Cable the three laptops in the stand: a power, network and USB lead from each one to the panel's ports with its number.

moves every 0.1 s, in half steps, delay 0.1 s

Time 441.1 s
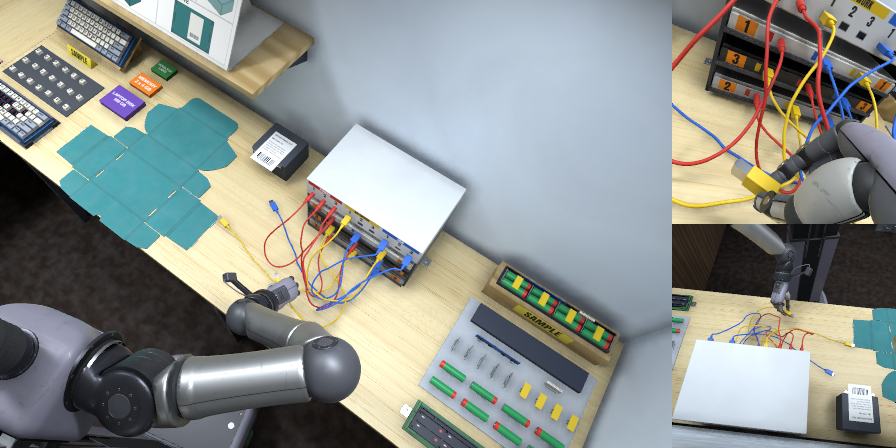C563 R480761339484592535587496549001t513530605i513549605m506538552r491536547e507670277

R425554541501472507500t503522491i503479490e482538591
R426550548502478505500
R435542547502482505500t506521492
R447534537501488503500
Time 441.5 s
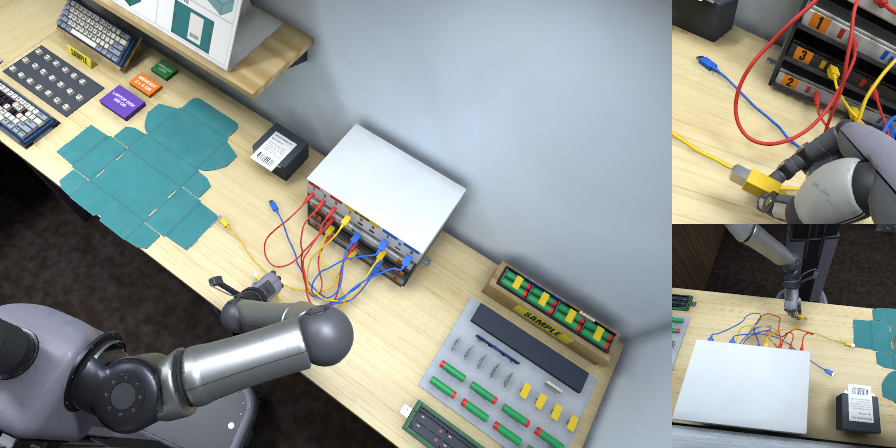C563 R468771345475591532577499563000t511530604i513549605m506538552r491536547e504676292

R465526526501492503500t505518493i503482492
R476522519t503512496i502489496
R483520514t502510497i500491497
R488520509t502507498i498492497
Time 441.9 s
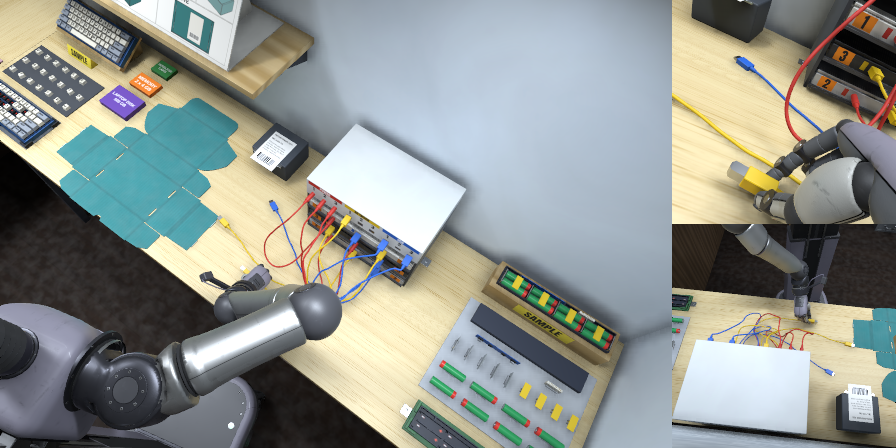C563 R461776350471591531574500568001t514530605i518549605m506538552r491536547e501681301

R492514507t501503499i501497499
Rt499500500i503500500
Rt500498500i502502500
Rt500497500i501503500
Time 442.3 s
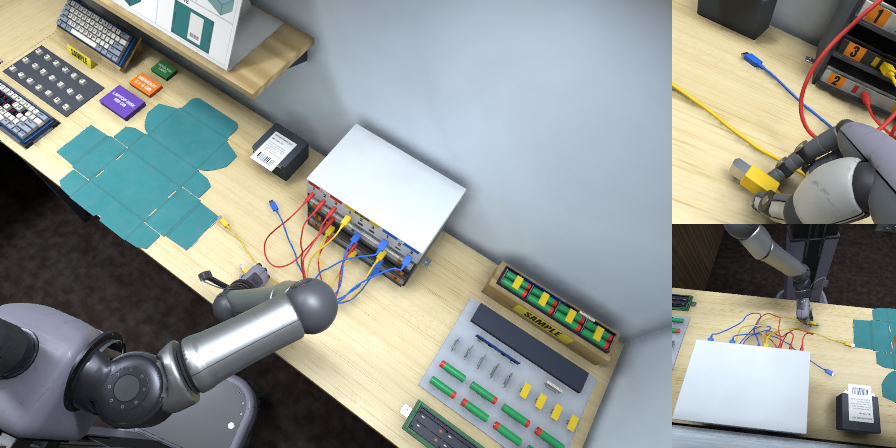C563 R459779352471590531573500568003t514529605i516550605m506538552r491536547e499683304

Rt500496500i501504500
Rt499492499i499508500m500499504r500499504
Rt499494500i498505500m500498506
Ri497504500m500499507r500499504
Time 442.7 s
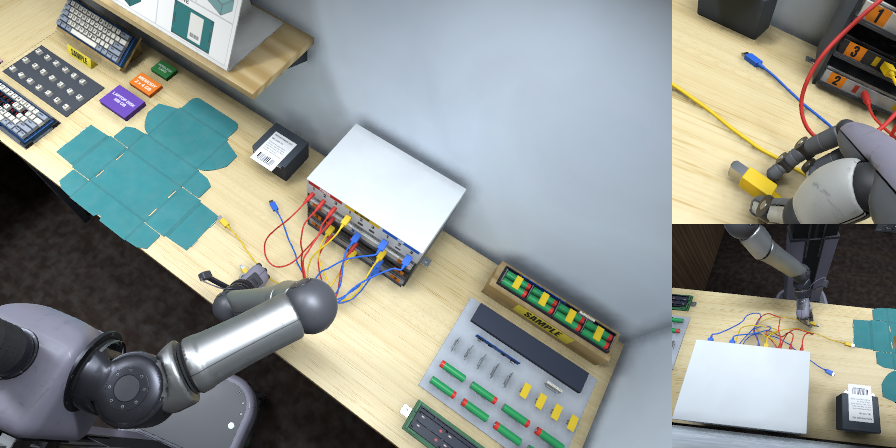C563 R459779352471590531573500568009t514524605i517555605m506538553r491536548e499683304

Ri497501500m500500506r500499505
hold
R498492499m499500503
R498484499r500500502
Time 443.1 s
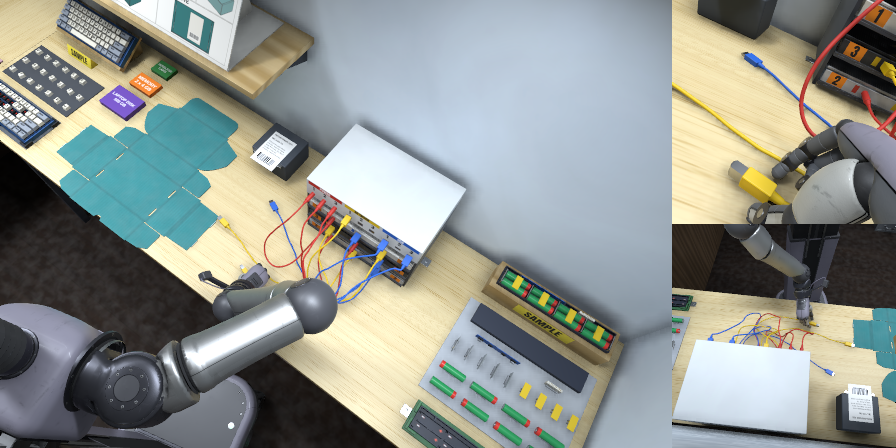C563 R459779352471590531573500568015t513520605i513558605m506537561r491534554e499683304

R498474499
R497470501
R497476501
hold
